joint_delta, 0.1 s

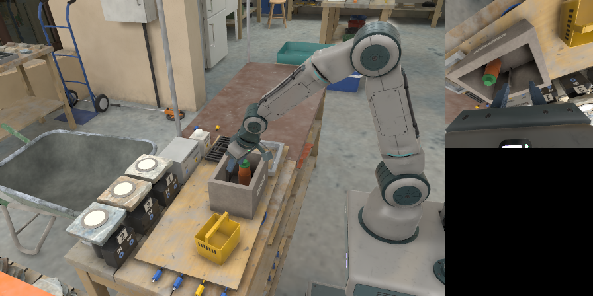R joints -6 15 -11 121 -11 23 31, 543 -66 187, 35 -16 -92, 44 90 1, 42. Torso joints 528. Base. Camera 303 783 867, 26 -78 -57, -96 -28 -6

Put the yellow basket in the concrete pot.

R545493562508537486382500 B500500500
